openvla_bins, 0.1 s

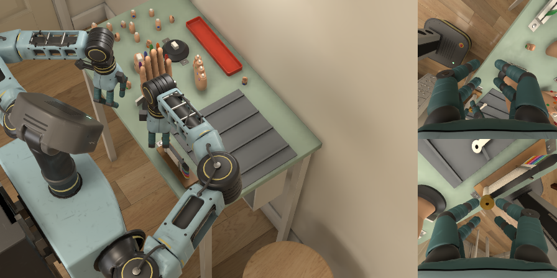R -138 -3 1613, -8 53 84, 2 85 -53, 26, tips 19 -21 131, 19 21 131, -19 21 131, -19 -21 131. L -272 -119 1643, 1 53 85, 35 -80 49, 23, tips 19 20 131, 19 -20 131, -19 -20 131, -19 19 131. Base. Camera 2227, -1 -53 -85

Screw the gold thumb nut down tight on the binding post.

128 128 128 128 128 128 42 128 130 128 128 127 128 128 127 128 128 129 128 128 128 128 128 128 128 53 128 128 128 128 128 128 128 128 128 128 128 128 128 128 128
